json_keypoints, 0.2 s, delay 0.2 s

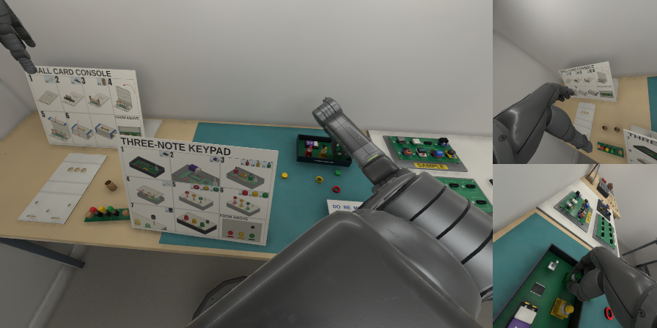R 272 -637 34, 1 -1 -100, -68 -73 0, 5, tips 15 32 124, 16 61 125, 7 45 62, -10 43 56, -22 42 51. L 602 58 467, 0 0 -100, -100 0 0, 96, tips 15 12 123, 21 -106 124, 4 -106 125, -13 -107 122, -28 -104 102. Base. Head -35 52. Camera 55 -45 643, 50 -35 -79, -57 -82 0
{"right": {"points": [271.2, -635.4, 154.2, 280.6, -627.4, 34.2, 263.1, -645.9, 34.3], "thumb": [14.7, 32.4, 123.9], "index": [15.7, 60.8, 124.9], "middle": [6.7, 45.0, 62.4], "ring": [-10.3, 43.0, 56.1], "little": [-22.1, 41.9, 51.1]}, "left": {"points": [601.2, 58.0, 587.0, 543.7, 58.4, 466.8, 659.7, 58.4, 467.2], "thumb": [15.1, 12.0, 123.1], "index": [21.1, -105.7, 124.2], "middle": [4.0, -106.2, 125.3], "ring": [-12.5, -106.9, 121.5], "little": [-28.1, -104.4, 102.2]}, "base": [0.0, 0.0, 0.000], "head": [-0.612, 0.912]}

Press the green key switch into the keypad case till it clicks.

{"right": {"points": [271.9, -637.8, 151.7, 281.8, -629.6, 31.7, 263.8, -649.0, 31.8], "thumb": [14.4, 30.9, 124.0], "index": [15.5, 62.0, 125.0], "ring": [-10.6, 42.4, 55.6], "little": [-21.7, 41.9, 51.2]}, "left": {"points": [601.5, 58.2, 586.7, 543.9, 58.7, 466.5, 659.9, 58.6, 466.9]}, "base": [0.0, -0.1, 0.000]}
